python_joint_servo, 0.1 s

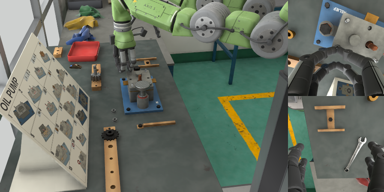R joints 33 -13 92 32 122 145 89, 445 -433 111, 0 0 -100, 100 1 0, 126, tips 18 -74 147, 18 74 146, -18 74 147, -18 -75 147. L joints -38 36 44 22 46 -128 11, 539 -158 92, 0 0 -100, -31 95 0, 0, tips 18 8 145, 18 -6 145, -18 -4 145, -18 5 145. Torso joints 821. Base. Camera 584 834 606, -10 -84 -54, -99 12 -2
right.servo_j([0.571, -0.230, 1.610, 0.563, 2.132, 2.529, 1.554])
right.gripper.move(0.126)
right.move_thumb(0.018, -0.074, 0.147)
right.move_index(0.018, 0.074, 0.146)
right.move_middle(-0.018, 0.074, 0.147)
right.move_ring(-0.018, -0.075, 0.147)
left.servo_j([-0.659, 0.629, 0.762, 0.392, 0.795, -2.227, 0.198])
left.gripper.move(0.000)
left.move_thumb(0.018, 0.008, 0.145)
left.move_index(0.018, -0.006, 0.145)
left.move_middle(-0.018, -0.004, 0.145)
left.move_ring(-0.018, 0.005, 0.145)
torso.move(0.821)
base.move(0.000, 0.000, 0.000)

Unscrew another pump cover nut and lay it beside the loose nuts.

right.servo_j([0.570, -0.232, 1.612, 0.564, 2.132, 2.530, 1.554])
right.move_thumb(0.018, -0.074, 0.146)
right.move_index(0.018, 0.074, 0.147)
right.move_ring(-0.018, -0.074, 0.147)
left.servo_j([-0.658, 0.630, 0.766, 0.391, 0.797, -2.231, 0.199])
left.move_thumb(0.018, -0.011, 0.134)
left.move_index(0.018, 0.023, 0.126)
left.move_middle(-0.018, 0.026, 0.124)
left.move_ring(-0.018, -0.024, 0.125)
